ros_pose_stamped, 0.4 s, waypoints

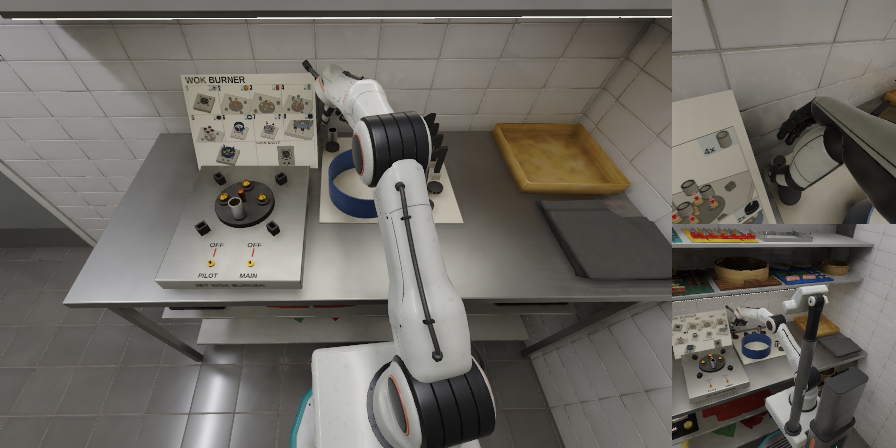R 948 69 110, 37 31 -87, 62 -78 -1, 52, tips 21 30 177, 33 103 178, 9 103 178, -14 58 94, -31 56 85. Base. Camera 17 150 711, 60 -6 -80, -10 -100 0
pose: {position: {x: 0.9476, y: 0.0693, z: 0.1100}, orientation: {x: -0.915, y: -0.316, z: -0.235, w: 0.086}}
gripper: {position: 0.0522}
thumb: {thumb_x: 0.0214, thumb_y: 0.0298, thumb_z: 0.1769}
index: {index_x: 0.0332, index_y: 0.1033, index_z: 0.1783}
middle: {middle_x: 0.0092, middle_y: 0.1034, middle_z: 0.1782}
ring: {ring_x: -0.0143, ring_y: 0.0575, ring_z: 0.0942}
little: {little_x: -0.0307, little_y: 0.0558, little_z: 0.0848}
base: {forward: 0.0000, left: 0.0000, turn_left: 0.000}

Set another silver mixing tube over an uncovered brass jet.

pose: {position: {x: 0.9486, y: 0.0700, z: 0.0867}, orientation: {x: -0.913, y: -0.316, z: -0.243, w: 0.086}}
gripper: {position: 0.0517}
ring: {ring_x: -0.0144, ring_y: 0.0576, ring_z: 0.0936}
little: {little_x: -0.0299, little_y: 0.0556, little_z: 0.0841}
base: {forward: 0.0001, left: 0.0002, turn_left: 0.000}
